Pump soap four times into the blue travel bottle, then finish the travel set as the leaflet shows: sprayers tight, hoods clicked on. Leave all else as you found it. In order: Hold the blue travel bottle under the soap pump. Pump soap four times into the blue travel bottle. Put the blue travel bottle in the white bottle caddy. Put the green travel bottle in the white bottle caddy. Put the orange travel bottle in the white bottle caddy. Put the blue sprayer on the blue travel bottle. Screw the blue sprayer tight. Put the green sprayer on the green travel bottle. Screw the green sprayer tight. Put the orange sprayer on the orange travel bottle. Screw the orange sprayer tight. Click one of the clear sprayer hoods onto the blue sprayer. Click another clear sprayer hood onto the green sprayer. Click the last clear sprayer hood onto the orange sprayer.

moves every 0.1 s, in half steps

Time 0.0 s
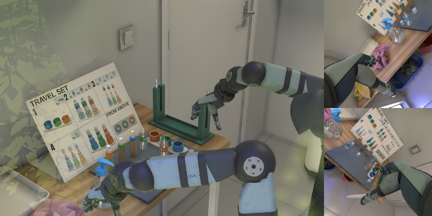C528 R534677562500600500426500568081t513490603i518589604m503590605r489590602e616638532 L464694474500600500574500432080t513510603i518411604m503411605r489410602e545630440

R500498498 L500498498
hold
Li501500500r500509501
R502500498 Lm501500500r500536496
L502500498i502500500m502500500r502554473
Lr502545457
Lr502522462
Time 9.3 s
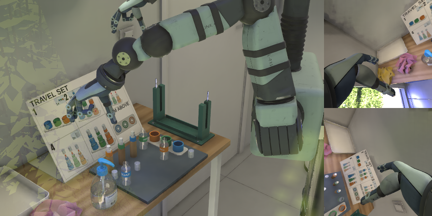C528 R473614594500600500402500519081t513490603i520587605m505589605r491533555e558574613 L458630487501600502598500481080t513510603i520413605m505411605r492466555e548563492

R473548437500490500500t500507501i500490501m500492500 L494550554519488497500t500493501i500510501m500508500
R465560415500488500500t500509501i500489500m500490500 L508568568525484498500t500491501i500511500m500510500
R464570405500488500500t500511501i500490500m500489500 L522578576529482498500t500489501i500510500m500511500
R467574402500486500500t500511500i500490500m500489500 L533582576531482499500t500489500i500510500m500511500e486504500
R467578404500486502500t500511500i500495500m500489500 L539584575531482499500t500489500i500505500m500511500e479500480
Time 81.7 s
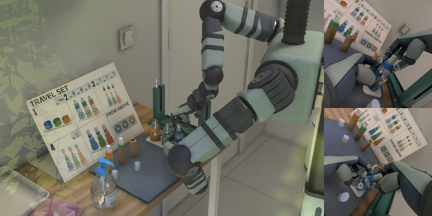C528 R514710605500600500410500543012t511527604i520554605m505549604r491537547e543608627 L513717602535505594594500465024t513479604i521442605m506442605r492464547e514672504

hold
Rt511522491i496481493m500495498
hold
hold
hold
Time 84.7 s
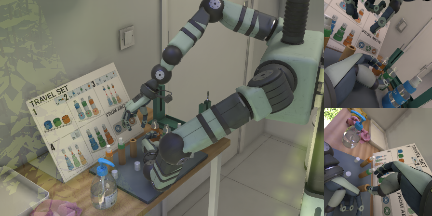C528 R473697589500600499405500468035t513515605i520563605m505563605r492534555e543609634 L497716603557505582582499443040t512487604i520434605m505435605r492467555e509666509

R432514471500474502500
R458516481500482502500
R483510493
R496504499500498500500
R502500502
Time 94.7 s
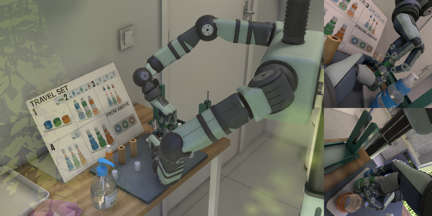C528 R503710612500600500580500440016t513522604i520551605m505550605r492536547e540623635 L502717611555505584584500445024t511479604i520442605m503442605r491464547e509669514

R504502501500612500500 Lt503462481
R504502501500616500500
R504502501500616500500e535456572
R504502501498616500500t503515496i498492498m500496498
R504502501498614500500
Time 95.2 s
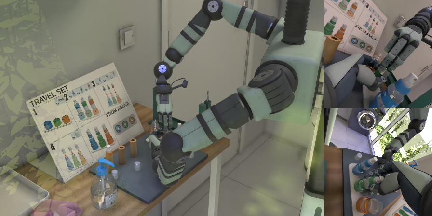C528 R503710613500600500492500400016t512522604i520551605m505550605r492536547e548610652 L502717611555505583584500445024t511479604i519442605m503442605r491464547e509669514

R504502499500614500500
R504502499500616500500
R504502499500614500500
R506502499500608500500
R506504499500604500500t505515496
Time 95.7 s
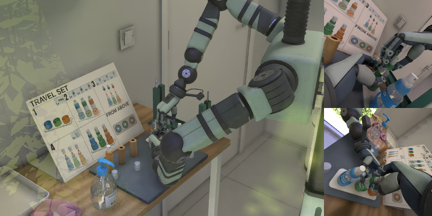C528 R503710613500600500412500453016t511523604i520551605m506551605r492536547e551603654 L502717611555505583584500445024t511479604i520443605m503442605r491464547e509669514

R506504499500600498500e472500433
R507504497500596498500
R507504497500598500500
R505504497500602500500
R505504497500602500500t504509498i499494498m500496499e471546414
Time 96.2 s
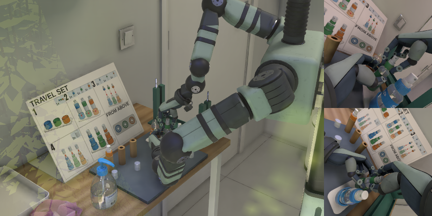C528 R503710613500600500408500538016t512523604i520552606m506552605r492536547e544605633 L502717611555505583584500445024t511479604i520443605m503442605r491464547e509669514

R505504497500586500500t501502500i500498500m500499500
R507504497500562500500t500499500i500501500m500501500
hold
R504504499500500500500t500499500i499501500m500501500
R504504499500472500500t500499500
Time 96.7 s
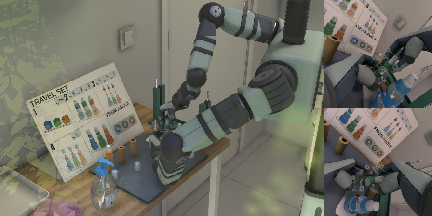C528 R503710613499600500432499574020t512522604i521554606m505554605r492536547e542610625 L502717611555505584584500445024t511479604i520443605m503442605r491464547e509669514

R504502499500448498500t500496500i499503500m500503500
R504502499500424498500t500494500i500509499m500507500r500499503
R504500501498406500500t501496500i500509498m500508499r500499504
R504498503498404502500i500506499r500499504e530480608
R501496504498408502500t501500500i500501500m500501500r500499505
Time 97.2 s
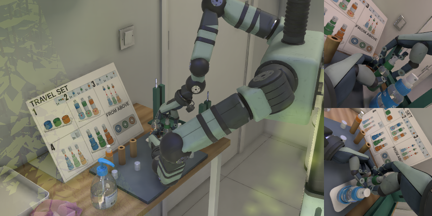C528 R504711612500600500401500516033t512517604i520563605m505563605r492535551e546605641 L502717611555505584584500445024t511479604i520443605m503442605r491464547e509669514

R500496502500406502500
R500496500500404502500i500498500r500499503
R500496500500400502500m500499500r500499502
R502498500498394500500i500499500
R502498502498388500500
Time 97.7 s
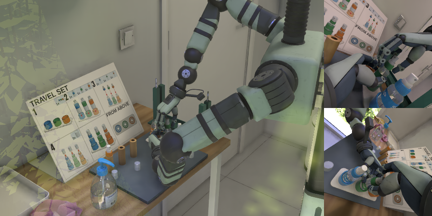C528 R504710612500600501424500435032t513517604i520561605m505562605r492533555e552605657 L502717611555505584584500445024t511479604i520443605m503442605r491464547e509669514

R502500502498386500500
R502500500500386500500
R502500498500386500500
R502498500500386500500
R504500503500388500500
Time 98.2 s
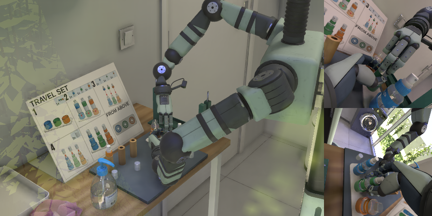C528 R503710613499600500516500401032t513517604i520561605m505562605r492533555e546613649 L502717611555505584584500445024t511479604i520443605m503442605r491464547e509669514

R504500501500388500500
R504500501500388500500
R504498501500394500500
R504498501502418500500
R504498501502444500500
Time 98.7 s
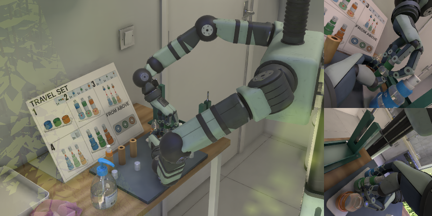C528 R503710612499600500589500454032t513517604i520561605m505561605r492533555e539624631 L502717611555505584584500445024t511479604i520443605m503442605r491464547e509669514

R504500501500470500500
R504500501500488500500
R504500503
hold
hold
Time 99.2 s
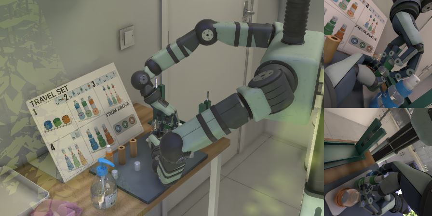C528 R503710612499600500594500467032t513517604i520561605m505561605r492533555e539626628 L502717611555505584584500445024t511479604i520443605m503442605r491464547e509669514

hold
R506494503500502498500t500502500i500498500m500498500
R506492503500504498500t500506500i500495500m500494500
R506494503500506500500t500505500m500495500
R504496503500506500500t500504500i500495500m500495500
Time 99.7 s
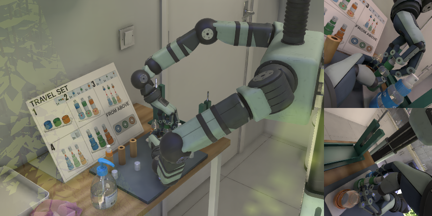C528 R504710613500600500594500465024t513520605i520557605m505557605r492533555e539625629 L502717611555505584584500445024t511479604i520443605m503442605r491464547e509669514

R504498501500506500500t500499500i500495500m500495500
R502498500500510500500 Lt505462481
R502498500500526500500t500505499i499500500m500499500
R504498501500548500500t501512498i499497499m500497499r500500498
R504500503500576500500t501517496i499495498m500495498
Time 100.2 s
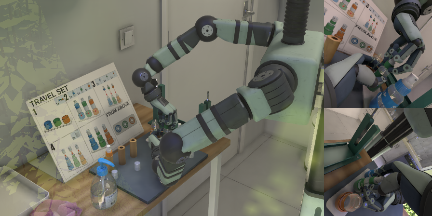C528 R504709613501600500585500447019t512522604i519553605m505553605r492533555e540623633 L502717611555505584584500445024t511479604i520443605m503442605r491464547e509669514

R504500501500600500500r500500497
R504498501500612500500t503515496i499494498m499494497e530452582
R504498501500614500500r500500498
R504498501500614500500r500500498
R504498499500614500500r500500498
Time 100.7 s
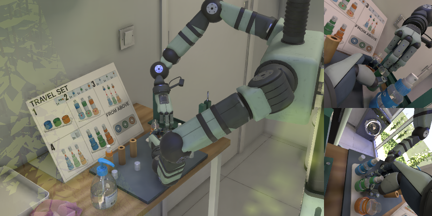C528 R504710613501600500505500400016t511523604i519552605m505552604r492533552e547612652 L502717611555505583584500445024t511479604i520443605m503442605r491464547e509669514

R504498499500614500500
R504498499502614500500r500500498
R504498499502614500500e518482517
R504500499500612500500
R504500499500606502500t504514496r500501498
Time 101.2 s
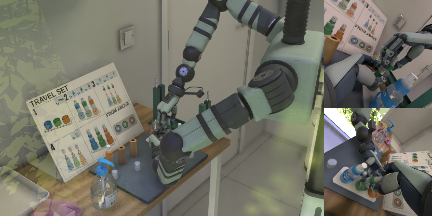C528 R504710613501600500418501443016t511524604i519553605m505553605r492533549e553605658 L503717611555505583584500445024t511479604i520443605m503442605r491464547e509669514

R504500499502600500500
R504500499502596498500
R503500496502592500500
R502500498502588500500t502509498i500495499m500495499r500501500
R504500499502578500500t500503500i500498500m500499500r500501500
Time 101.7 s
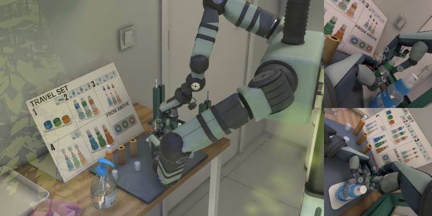C528 R504710613501600500403501523016t512524604i520554605m505553605r492535547e546604639 L502717611555505583584500445024t511479604i520443605m503442605r491464547e509669514

R504500499502560500500t499500500i499500500m500501500r500499500
R504500499500532500500t500499500i499500500r500499500
R504502501500506500500i500501499m500500499
R504502503500478500500t501499500m500500499
R504500501500454500500t501496500i500503500m500503500
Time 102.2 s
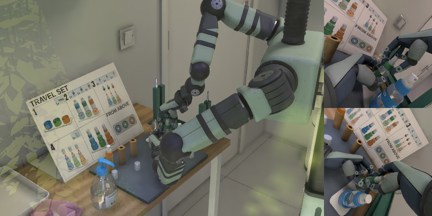C528 R504710613500600500410500543020t511523604i520556605m505556605r492534547e544606633 L502717611555505583584500445024t511479604i520443605m503442605r491464547e509669514

R504498501500432500500t501495500i500506500m500506500r500500503e520490578
R504498501500416500500t501495500i500507500m500506500r500499505
R502498502500408500500i500504500
R500498502498406502500i500500501m501501500r500500505
R500498500498404502500
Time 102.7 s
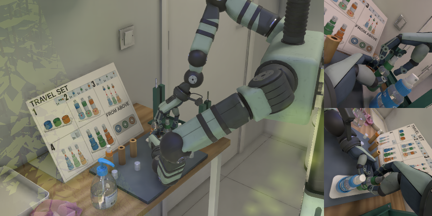C528 R504710613501600501404501472032t512518604i520562605m505562605r492533553e551604653 L502717611555505584584500445024t511479604i520443605m503442605r491464547e509669514

R502498500498400500500i500499500
R502498500498396500500r500500501
R500498502498396500500
R500498502498396502500
R502500500500398502500
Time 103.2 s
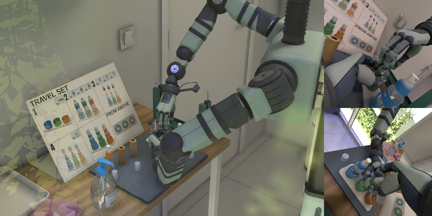C528 R504710613500600500463500407032t512517604i520561605m506562605r492534555e551608657 L502717611555505584584500445024t511479604i520443605m503442605r491464547e509669514

R504500499500398500500
R504500499500398498500
R504498501500398500500
R504500501500398500500
R504500501500398500500
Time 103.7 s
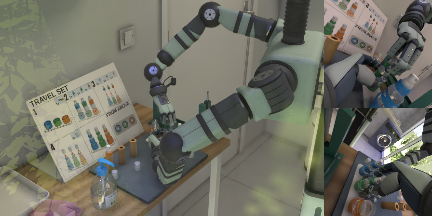C528 R504710613500600500551500414032t512517604i520561605m506562605r492534555e543617643 L502717611555505584584500445024t511479604i520443605m503442605r491464547e509669514

R504500501500400498500
R504498501500414498500
R504500501500436500500
R504500501500462500500
R504500503500482500500
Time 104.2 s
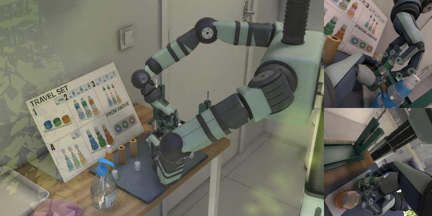C528 R504710613500600500594500465032t512517604i520561605m506562605r492534555e539625629 L502717611555505584584500445024t511479604i520443605m503442605r491464547e509669514

R504498503
hold
hold
R502498500502504500500t500501500
R502498500502506502500t500504500i500496500m500497500
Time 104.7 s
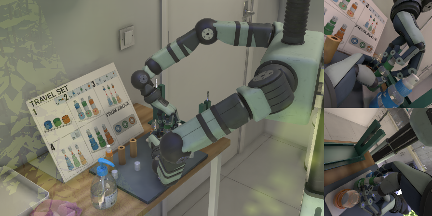C528 R504710613500600500594500466031t512518604i520561605m506562605r492534555e539625629 L502717611555505584584500445024t511479604i520443605m503442605r491464547e509669514

R502498500500506502500t500508500i500493500m500493500
R502498500500504500500t500510500i500490500m500490500
R504498501500506500500t500502500i500495500m500496500
R504498501500508500500t500498500i500495500m500496500
R504498501500520500500t501507498i500498499m500499499
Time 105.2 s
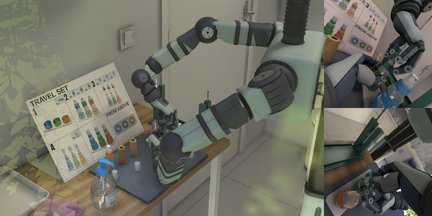C528 R503709613500600501592500461020t512521605i520554606m506554605r492534555e539624630 L502717611555505584584500445024t511479604i520443605m503442605r491464547e509669514

R504500501500538500500t502518495i499494498m499494498r500501499
R502498502500570502500t503527490i498490496m499491496r500500497
R502498502498598502500t504527490i498488496m499490496
R504498503498612500500m500490496r500500498e527456583
R504496501500614500500r500500498
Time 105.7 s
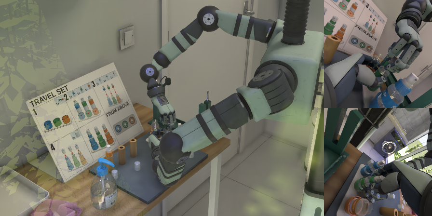C528 R503710613500600500548500412015t511525604i520553605m505552604r492534552e543617643 L502717611555505583584500445024t511479604i520443605m503442605r491464547e509669514

R504496501500614500500r500500498
R502496500500614500500r500500498e540466567
R502496500500614500500
R504498501500614502500i498487495m499489495r500500498
R504498501500614502500
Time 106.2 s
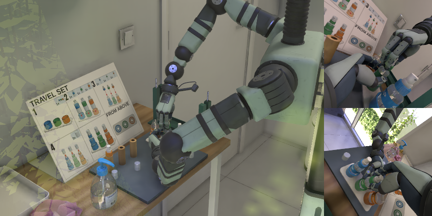C528 R503710613500600501449501414015t511525604i520553605m505553605r492534550e552607659 L502717611555505583584500445024t511479604i520443605m503442605r491464547e509669514

R504496501500610500500
R504496501500594500500t506524490r500501499
R502498498500576502500e487492470
R502498498502556502500 Lt505461480i497521493
R502498498502542500500
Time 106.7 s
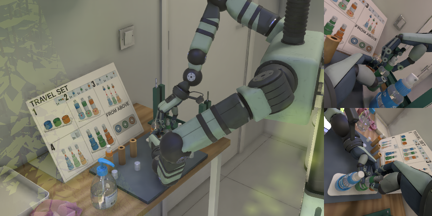C528 R504710613499600500403499474015t512526604i521553605m504553605r492535548e551604654 L502717611555505583584500445024t511479604i519443605m503442605r491464547e509669514

R502496500500536500500r499501499
R502496498500534500500
R504498499500534500500 Li500520493
R504498499500534498500
R502498498500534498500
